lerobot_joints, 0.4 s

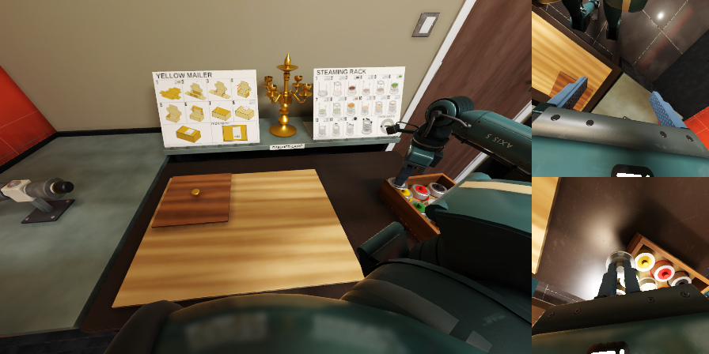R joints 101 113 -96 103 -93 95 -32, 240 -592 123, 0 1 -100, 38 -93 0, 14. L joints 4 136 39 114 150 -99 45, 263 235 419, 0 0 -100, 0 100 0, 110. Torso joints 333. Base. Head -30 42. Camera 102 -42 488, 64 -37 -67, -50 -87 0
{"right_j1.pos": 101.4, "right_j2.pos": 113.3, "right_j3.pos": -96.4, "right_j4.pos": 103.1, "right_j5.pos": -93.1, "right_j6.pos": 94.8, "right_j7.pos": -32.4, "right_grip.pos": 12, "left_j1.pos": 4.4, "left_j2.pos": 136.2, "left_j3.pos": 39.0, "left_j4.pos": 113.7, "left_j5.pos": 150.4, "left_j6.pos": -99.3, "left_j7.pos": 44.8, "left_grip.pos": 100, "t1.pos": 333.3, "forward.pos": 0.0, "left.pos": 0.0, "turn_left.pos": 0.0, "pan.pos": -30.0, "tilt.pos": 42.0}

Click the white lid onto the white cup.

{"right_j1.pos": 99.6, "right_j2.pos": 121.1, "right_j3.pos": -93.6, "right_j4.pos": 90.2, "right_j5.pos": -94.6, "right_j6.pos": 94.6, "right_j7.pos": -54.3, "right_grip.pos": 0, "left_j1.pos": 4.4, "left_j2.pos": 136.3, "left_j3.pos": 39.0, "left_j4.pos": 113.5, "left_j5.pos": 150.4, "left_j6.pos": -99.4, "left_j7.pos": 44.7, "left_grip.pos": 100, "t1.pos": 332.3, "forward.pos": 0.0, "left.pos": 0.0, "turn_left.pos": 0.0, "pan.pos": -29.8, "tilt.pos": 41.9}
